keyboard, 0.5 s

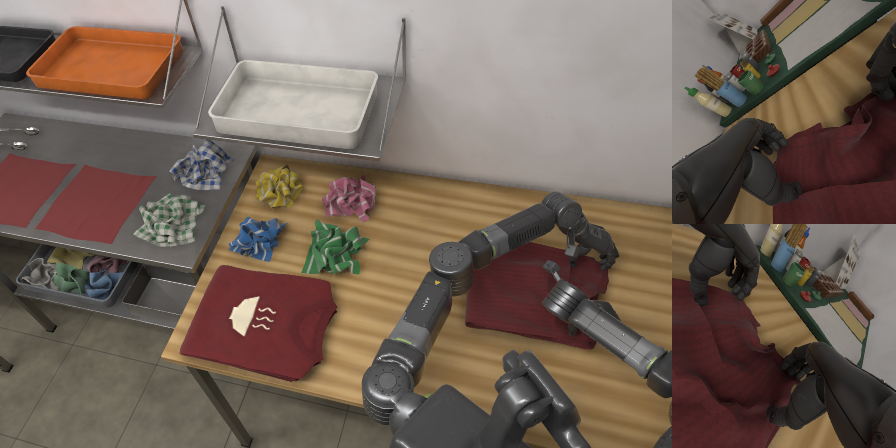R 472 1268 655, 0 100 1, 98 -1 18, 57, tips 15 11 125, 21 82 125, 4 83 125, -13 83 121, -28 86 109. L 524 1268 837, 1 100 0, -99 1 13, 57, tips 15 -11 124, 21 -83 125, 4 -83 125, -12 -83 122, -28 -85 109. Base. Camera 1293, -8 78 63, 99 10 0

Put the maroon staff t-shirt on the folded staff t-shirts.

R> f7 s1 index 0 1 1 L> d1 f7 thumb 1 1 0
